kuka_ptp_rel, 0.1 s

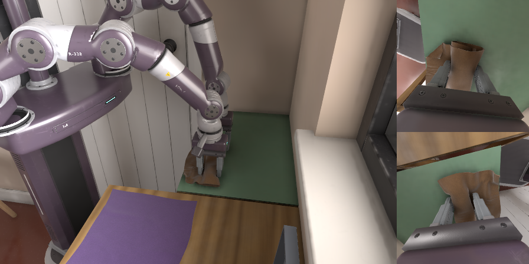R joints -36 60 22 55 0 44 -71, 470 115 774, -1 0 -100, -95 -30 1, 47. L joints 8 39 31 94 1 17 -81, 429 242 774, 0 0 -100, 95 30 0, 58. Torso joints 679. Base. Camera 803 -486 1371, -44 71 -55, 86 50 -3

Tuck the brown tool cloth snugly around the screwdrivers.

R: PTP_REL {A1 0.07, A2 0.22, A3 -0.18, A4 -0.27, A5 0.02, A6 0.17, A7 -0.08}
R: GRIP(29.8)
L: PTP_REL {A1 -0.04, A2 0.08, A3 -0.06, A4 -0.12, A5 -0.43, A6 0.01, A7 0.46}
L: GRIP(41.1)
